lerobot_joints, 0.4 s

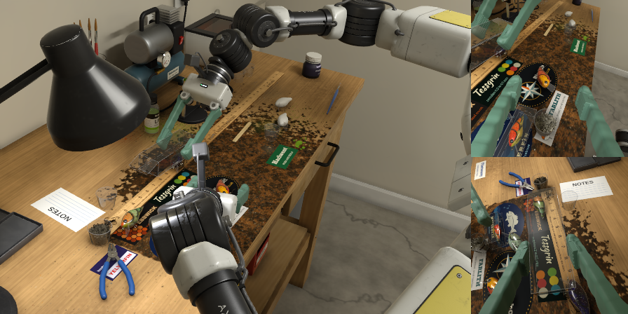R joints 122 17 -89 72 -42 22 -110, 709 78 88, 8 79 -61, 99 -11 -1, 47. L joints 72 55 -31 115 -55 15 -117, 563 164 86, 22 -89 -40, -97 -25 2, 77. Torso joints 359. Camera 244 898 671, 31 -78 -54, -90 -42 9
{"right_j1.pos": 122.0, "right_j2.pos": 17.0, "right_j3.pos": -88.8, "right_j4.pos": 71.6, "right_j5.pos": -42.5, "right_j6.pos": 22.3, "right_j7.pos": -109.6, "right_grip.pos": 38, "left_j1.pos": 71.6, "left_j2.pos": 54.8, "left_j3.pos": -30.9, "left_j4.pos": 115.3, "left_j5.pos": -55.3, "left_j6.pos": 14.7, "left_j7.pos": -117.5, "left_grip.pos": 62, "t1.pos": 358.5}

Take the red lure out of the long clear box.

{"right_j1.pos": 122.6, "right_j2.pos": 5.1, "right_j3.pos": -98.9, "right_j4.pos": 51.9, "right_j5.pos": -37.3, "right_j6.pos": 34.2, "right_j7.pos": -114.5, "right_grip.pos": 33, "left_j1.pos": 81.6, "left_j2.pos": 47.5, "left_j3.pos": -37.2, "left_j4.pos": 121.6, "left_j5.pos": -64.0, "left_j6.pos": -6.3, "left_j7.pos": -100.6, "left_grip.pos": 63, "t1.pos": 359.6}
